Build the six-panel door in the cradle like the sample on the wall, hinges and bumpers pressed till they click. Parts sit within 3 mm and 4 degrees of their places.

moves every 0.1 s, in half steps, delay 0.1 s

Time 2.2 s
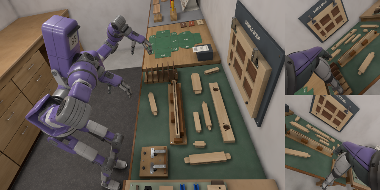C542 R443655428501600500597499476096t515488623i521606624m504606625r487607622e421611358 L470654516500600500403500524096t515512623i521394624m504394625r487393622e412658564

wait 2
R497504503503502503500
R490508506509504508500
R485512510515506514500e496504490
R478514514521510519500e492502488
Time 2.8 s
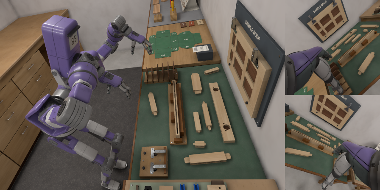C542 R441656429496600504597505475096t515488623i521606624m504606625r487607622e421611358 L470654516500600500403500524096t515512623i521394624m504394625r487393622e412658564

R470516518527512525500e493506485
R463516524532516531500e494510481
R457512529536522535500e494512481
R451506535539528543500e492512478
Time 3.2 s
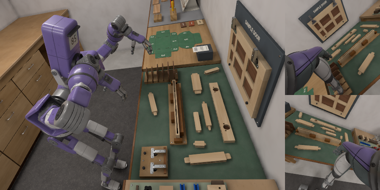C542 R434659434479594526590529468096t515488623i521606624m504606625r487607622e420612355 L470654516500600500403500524096t515512623i521394624m504394625r487393622e412657564

R445498537544534551500e488516474
R446486541547540557500e488518471
R446472544549546563500e486520472
R451454547550552573500e484520469
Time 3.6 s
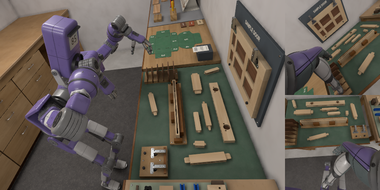C542 R421657445459566563560572464096t515488623i521606624m504606625r487607622e418616350 L470654516500600500403500524096t515512623i521394624m504394625r487393622e412658564

R460438545549556582500e483524468
R474424541547560589500e483526468
R489416533544564597500e481530466
R507414523539562606500e481530469
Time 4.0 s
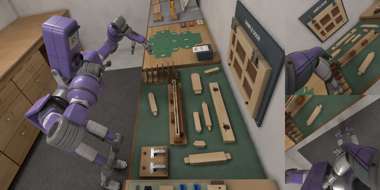C542 R414640455471513595491598484096t515488623i521606624m504606625r487607622e414620343 L470654516500600500403500524096t515512623i521394624m504394625r487393622e412658564

R525416513537558613500e482534470
R543422500534556622500e482538470
R559436489532552626500e481542469
R578448477532550629500e479538473
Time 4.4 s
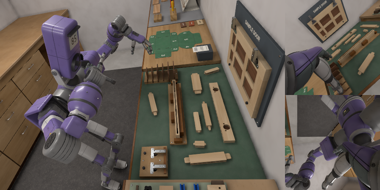C542 R422621458520483596420554527096t515488623i521606624m504606625r487607622e410626337 L470654516500600500403500524096t515512623i521394624m504394625r487393622e412657564

R605456462534552632500e476538473
R635462445538560620500e472528474
R660468420537570601500e469512479
R668476395531578582500
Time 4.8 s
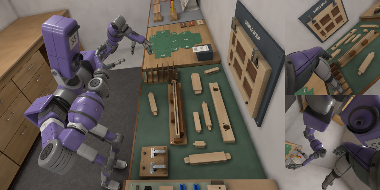C542 R449613447568503573432464564096t515488623i521606624m504606625r487607622e404633331 L470654516500600500403500524096t515512623i521394624m504394625r487393622e412658564

R653486374525580566500
R634496355523580560500e468496485
R608508346521574555500e473502487
R578524346520568557500e470500486
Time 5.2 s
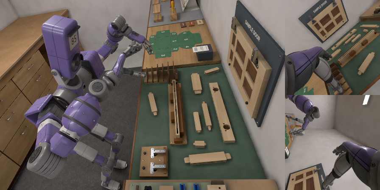C542 R484613414589538525509432572096t515488623i521606624m504606625r487607622e396631327 L470654516500600500403500524096t515512623i521394624m504394625r487393622e412658564

R549532352519564555500e470494489
R524538363517556554500e471494491
R504542373517550554500
R487542387515544551500
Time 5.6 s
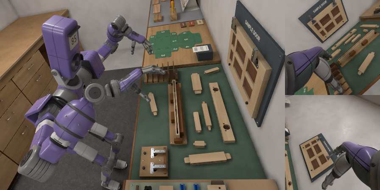C542 R490621386574567500558436551096t515488623i521606624m504606625r487607622e391631325 L470654516500600500403500524096t515512623i521394624m504394625r487393622e412658564

R474540406515538548500
R466538421514532544500
R461532436513526539500
R461526449512522535500
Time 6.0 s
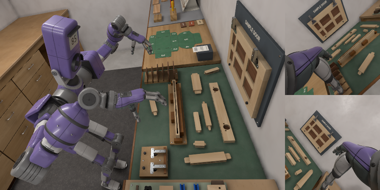C542 R483631366545589493587458525096t515488623i521606624m504606625r487607622e386630324 L470654516500600500403500524096t515512623i521394624m504394625r487393622e412658564

R463522460511518531500
R465518469508514525500
R472514477507510520500
R478510484505506515500
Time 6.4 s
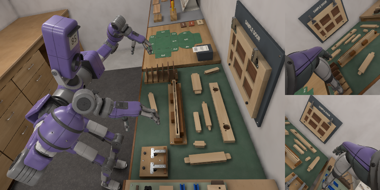C542 R474636358525597496596476511096t515488623i521606624m504606625r487607622e383630323 L470654516500600500403500524096t515512623i521394624m504394625r487393622e412658564

R487506491502504509500
R493502495501502504500
hold
hold
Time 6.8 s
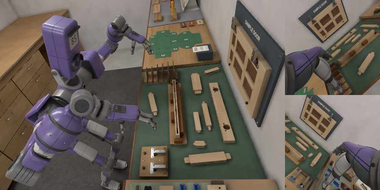C542 R472637356519598497598481508096t515488623i521606624m504606625r487607622e382631323 L470654516500600500403500524096t515512623i521394624m504394625r487393622e412658564

B500500501
B500500511
B500500529
B500500544
B500500551
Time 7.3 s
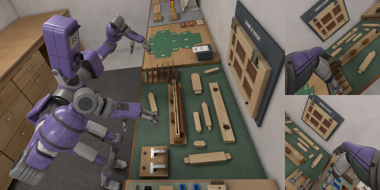C542 R477637363519598498597481514096t515488623i521606624m504606625r487607622e392630325 L466654523500600500402500518096t515512623i521394624m504394625r487393622e403657568

B500500544
B500500528
hold
hold
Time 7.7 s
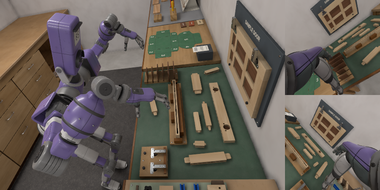C542 R485637377519598500595482524096t515488623i521606624m504606625r487607622e402630329 L457654534500600500400500508096t515512623i521394624m504394625r487393622e392658572

R500500500
hold
hold
R500500500
Li499500500m500513500r500505501
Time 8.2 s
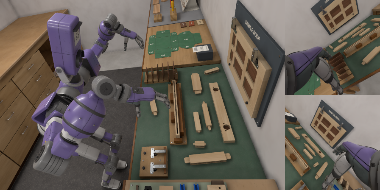C542 R485637376519598500595481524096t515488623i521606624m504606625r487607622e402630329 L457654534500600500400500508096t515512623i521394624m504394625r487393622e392658572

Li496500500m500539491r500528499
Li495500500m501556468r501560478
Li495500500m502546454r502559452
Lm502523460r504534447
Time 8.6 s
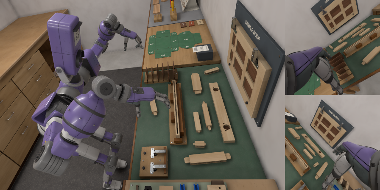C542 R485637376519598500595481524096t515488623i521606624m504606625r487607622e402630329 L457654534500600500400500508075t515512623i516395624m505451596r488452600e392658572

Lm501506479r502508471
Li500499500r500501491
Lr500499496
Lr500499496
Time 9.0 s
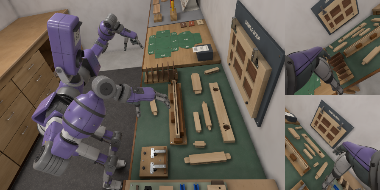C542 R485637376519598500595481524096t515488623i521606624m504606625r487607622e402630329 L457654534500600500400500508072t515512623i515394624m506457575r490461570e392658572

L502504496497502500500t500496501i500504501
L504512486492504497500t500490501i500509501
L506524471483510493500t500489501i500512501
L511536448472518489500t500487500i500510500
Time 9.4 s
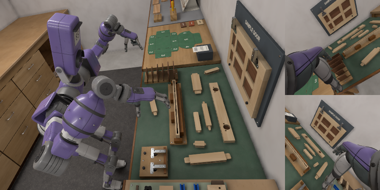C542 R485637376519598500595481524096t515488623i521606624m504606625r487607622e402630329 L458657531502600494401503511058t515503624i515405626m506457575r490460566e393662571

L514544427467524486500t500488500i500510500
L515542410469528482500t500487500i500511500
L516536396470530481500t500486500i500511500
L515528392476530481500t500488500i500511500
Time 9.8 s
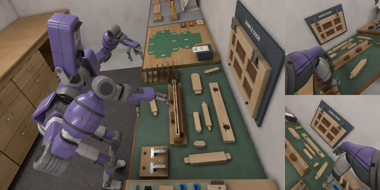C542 R485637376519598500595481524096t515488623i521606624m504606625r487607622e402630329 L462666511510595470406519529036t515488624i515418626m506457575r490460566e394678567

L514524388480530480500i500508499m500500499r500500499
L514520388486528481500t500503500i500501500r500501500e526514488
L514518385491528481500t500499500i500502500e542502490
L513518386496528480500t501487498i501514498m500500499r500500499e558502482
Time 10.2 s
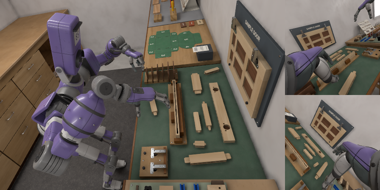C542 R485637376519598500595481524096t515488623i521606624m504606625r487607622e402630329 L465670486515589457418535545029t515484624i515424625m506457574r490460566e400681564

L514518385499528480500t500499500i500501500m500500501r500499500e578520462
L513518383503528482500t500501500i500498500m500500501e595538439
L514520385507526483500t499505501i499494501r500500501e598542421
L514522382510528484500e596538409
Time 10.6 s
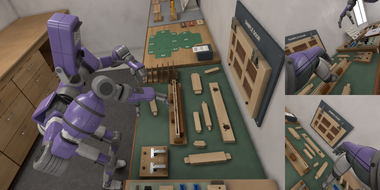C542 R485637376519598500595482524096t515488623i521606624m504606625r487607622e402630329 L467674463517588455433543560023t515480624i516427625m506457574r490459566e414685557

L514522385513528484500e586528404
L513524383517528483500
L513528383521526485500
L514530385522526486500
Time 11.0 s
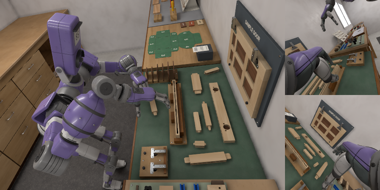C542 R485637376519598500595481524096t515488623i521606624m504606625r487607622e402630329 L470680435518591462455542579024t515480625i515426626m506457574r490460566e437691531

L514532385525528486500
L514534385526528488500
L514538385529528488500
L515540386532528488500
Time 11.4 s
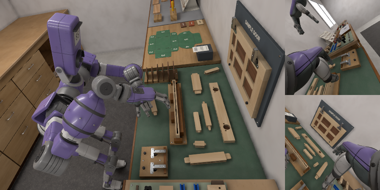C542 R485637376519598500595481524096t515488623i521606624m504606625r487607622e402630329 L472686413519595474474530592024t515480625i515426626m506457574r490460566e447688513

L514542388533528490500
L514544390535528491500
L512548395534528494500e513432383
L511552409532524494500e507420398
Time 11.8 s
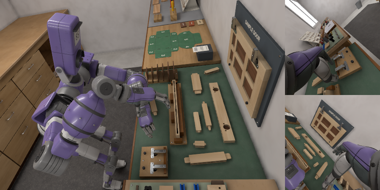C542 R485637376519598500595482524096t515488623i521606624m504606625r487607622e402630329 L475696389522597494497507600024t515480625i515426626m506457574r490460566e453679487

L512552434523518493500e500432426
L509544468512508495500e497462463
L508532491e499486490
L506518500500500500500e501496502
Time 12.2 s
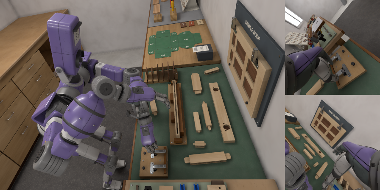C542 R485637376519598500595481524096t515488623i521606624m504606625r487607622e402630329 L476706377525597506508492599024t515480625i515426626m506457574r490460566e453666470

hold
hold
hold
hold
L501510502t500494500i500505500
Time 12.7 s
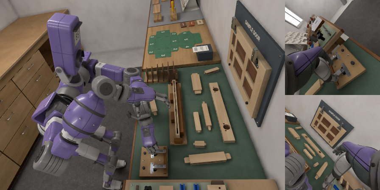C542 R485637376519598500595481524096t515488623i521606624m504606625r487607622e402630329 L477707377525597506508492599024t515480625i515426626m506457574r490460566e454665470

L501522502500498500500i500506500e501502504
L503536503t500494500i500506500e502498506
L505540503500498500500t500495500i500506500e502496506
L505534503t500495500i500506500e501498502
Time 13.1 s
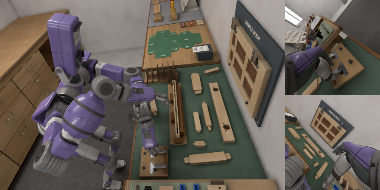C542 R485637376519598500595481524096t515488623i521606624m504606625r487607622e402630329 L477713378525597506507492599015t515474625i515432626m506457574r490460566e454665471

L504524502t500495500i500506500e501498502
L503512500t500495500i500506500
L501504502t500495500i501506500
Lt500499499i500502499
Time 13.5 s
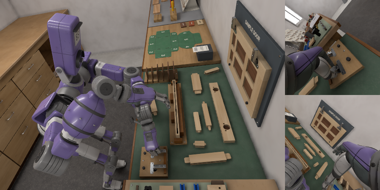C542 R485637376519598500595481524096t515488623i521606624m504606625r487607622e402631329 L478717378525597506506492599006t515469625i515438626m506457574r490460566e454665471

Lt501487496i502514495m500500498r500500498
Lt503476490i505526488m500500497r500500497
Lt504467485i507533483r500500497
Lm500500497r500500497
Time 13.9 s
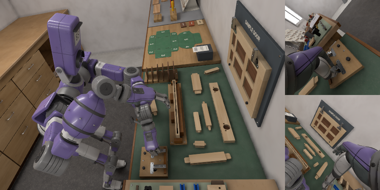C542 R485637376519598500595481524096t515488623i521606624m504606625r487607622e402631329 L478717378525597506506492600004t516467624i516440625m506456572r490460564e454665471

Lm500500497r500500497
Lt503469486m500500497r500500497
Lm500500497r500500497
L500498500
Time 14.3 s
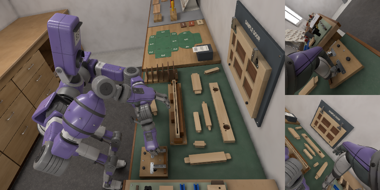C542 R485637376519598500595481524096t515488623i521606624m504606625r487607622e402631329 L478717378525597506506492600004t516467624i516440625m506456569r490460560e454665471

L500488500m500500497r500499497
L500472500
L500454500m500500497
L501440507m500500497r500499499
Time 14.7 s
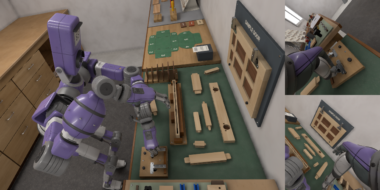C542 R485637376519598500595481524096t515488623i521606624m504606625r487607622e402631329 L478713378525597506506492600004t516467624i516440625m506456566r490459557e454664471

L504434536e516454537
L509438569503500500500e521452567
L513454597504502499500m500499499r500499499e519468589
L513470610504502499500e512486603
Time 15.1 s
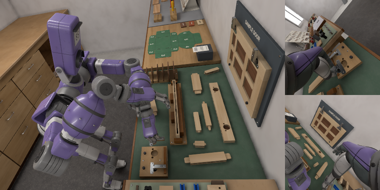C542 R485637376519598500595481524096t515488623i521606624m504606625r487607622e402630329 L479700389525596507506491599004t516466624i516440625m506456563r490458556e457655479

L513482607504504499500e506492595
L513490597506504500500e499494585
L510494573e497496564
L506496547503502500500
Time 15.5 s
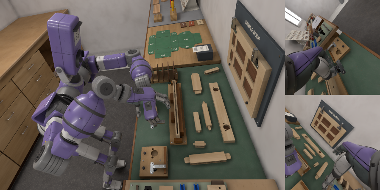C542 R485637376519598500595481524096t515488623i521606624m504606625r487607622e402630328 L482696411527596509509488599004t516466624i516440625m506455563r490457556e459653500

L501498523
hold
hold
hold
B503500500
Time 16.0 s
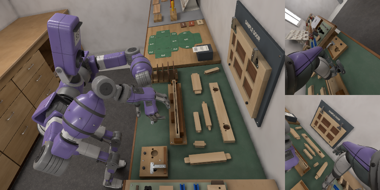C542 R485637376519598500595481524096t515488623i521606624m504606625r487607622e402631329 L482696415527596510509487599004t516466624i516440625m506455563r490457556e458653505

B511500500
L503502500 B523500500
B535500500
B546499500
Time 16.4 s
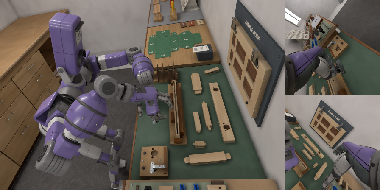C542 R489636376520598500595481524096t515488623i521606624m504606625r487607622e407631328 L486696415527596510509487599004t516466624i516440625m506455563r490457556e463653505

B553499500
B559500500
B564500501
B564500501
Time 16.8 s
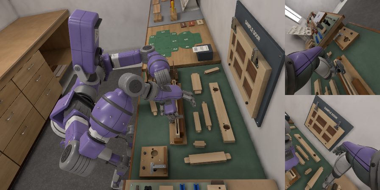C542 R512636374519598500595481524096t515488623i521606624m504606625r487607622e430631326 L509696413527596510509487599004t516466624i516440625m506455563r490457556e486653503

B564499500
B560499500
B553499500
B544500500
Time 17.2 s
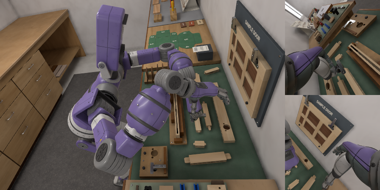C542 R541637372519598500595482524096t515488623i521606624m504606625r487607622e457631324 L538696410526596510509487599004t516466624i516440625m506455563r490457556e513653501

B535500500
B525500500
B512500500
hold
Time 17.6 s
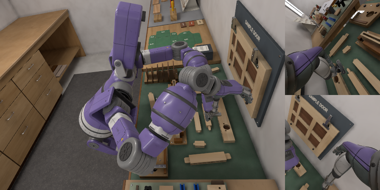C542 R557637371519598500595482524096t515488623i521606624m504606625r487607622e474631323 L554696409526596510509487599004t516466624i516440625m506455563r490457556e529653500

hold
hold
hold
hold
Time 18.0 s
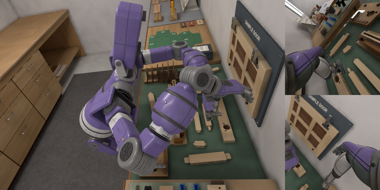C542 R557637371519598500595481524096t515488623i521606624m504606625r487607622e474631323 L554696409527596510509487599004t516466624i516440625m506455563r490457556e530653500

hold
L500500503
L506500519
L513502539497500500500
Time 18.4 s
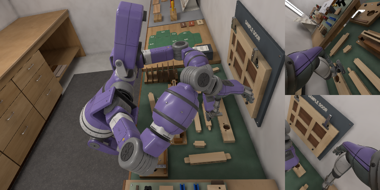C542 R557637371519598500595481524096t515488623i521606624m504606625r487607622e474631323 L554696410527596510509487599004t516466624i516440625m506455563r490457556e530653501

L522502568496500501500
L530500590
L536500606497498500500e473506584
L540500616e465504588
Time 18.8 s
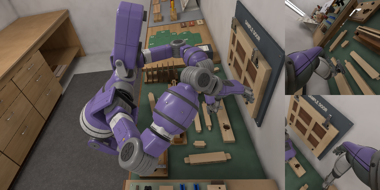C542 R557637371519598500595481524096t515488623i521606624m504606625r487607622e474631323 L559696423526596508509489599004t516466624i516440625m506455563r490457556e527655512

L540500616498500501500e465504575
L540500614e464504565
L543506614e466504556
L546510614e467504550
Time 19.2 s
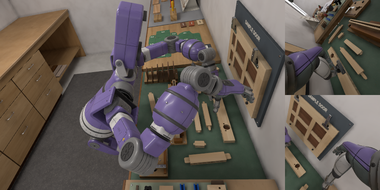C542 R557637371519598500595481524096t515488623i521606624m504606625r487607622e474630323 L567697448526596506509491599004t516466624i516440625m506455563r490457556e519656529

L547518610
L548528604
L545542588498498501500
L539556570
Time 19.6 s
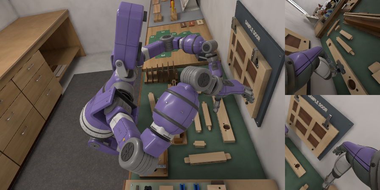C542 R557637371519598500595481524096t515488623i521606624m504606625r487607622e474631323 L577700472526596506509491599004t516466624i516440625m506455563r490457556e513658538

L523552536
L506542510
L500522500
hold
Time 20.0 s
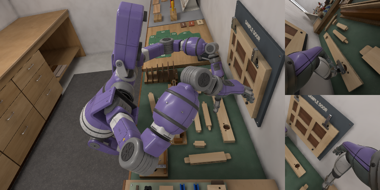C542 R557637371519598500595481524096t515488623i521606624m504606625r487607622e474631323 L583711482525597506508492599004t515466624i516440625m506455563r490457556e512663538

hold
L500500500
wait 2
L500500500496502498500
L498502501488506495500
